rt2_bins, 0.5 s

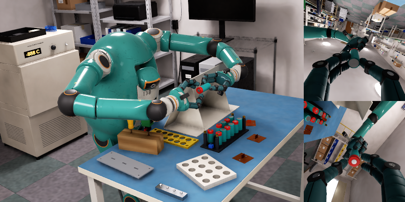R 474 -197 298, 21 98 -2, -56 13 82, 28, tips 0 -23 146, 12 22 147, -12 22 147. L 490 -128 297, -22 -98 2, 94 -22 -25, 16, tips 0 18 145, 12 -16 146, -12 -15 146. Base. Camera 1053 -1454 793, -50 79 -35, 86 50 -8

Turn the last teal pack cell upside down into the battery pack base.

0 116 101 134 66 142 127 198 128 128 128 128 128 128 128 128 128 128 152 110 183 122 133 252 128 128 128 128 128 128 128 128 128 128 128 128
